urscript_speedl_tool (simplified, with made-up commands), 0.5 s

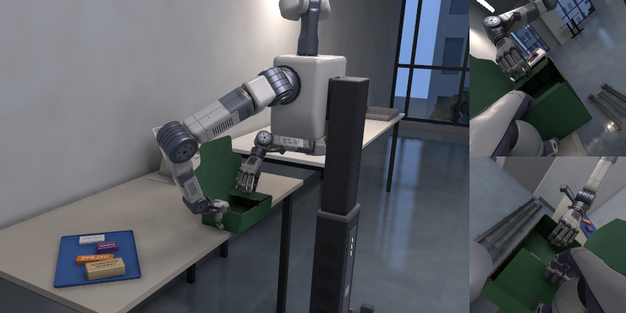R 88 633 1811, -4 100 -2, -49 -3 -87, 38, tips 14 21 124, 21 74 125, 4 75 125, -12 74 122, -27 77 109. L -19 708 1622, 18 93 32, -50 36 -79, 15, tips 16 -31 124, 21 -61 125, 4 -62 125, -12 -63 121, -28 -68 109. Base. Camera 1509, 1 26 97, 100 -3 0

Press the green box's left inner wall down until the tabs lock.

right: speedl(in_tool([0.000, 0.000, 0.000, 0.00, 0.00, 0.00]), a=5)
right: rq_move(148)
right: set_thumb([0.002, -0.003, 0.000])
right: set_index([0.000, 0.000, 0.000])
right: set_middle([0.000, 0.000, 0.000])
right: set_ring([0.000, 0.000, 0.000])
right: set_little([0.000, 0.000, 0.000])
left: speedl(in_tool([0.000, -0.004, -0.008, -0.12, 0.00, 0.00]), a=5)
left: rq_move(255)
left: set_thumb([0.007, -0.052, -0.030])
left: set_index([-0.001, 0.029, -0.015])
left: set_middle([0.000, 0.016, -0.007])
left: set_ring([0.000, 0.005, -0.002])
left: set_little([0.001, -0.002, 0.000])
set_base([0.000, 0.000, 0.000])
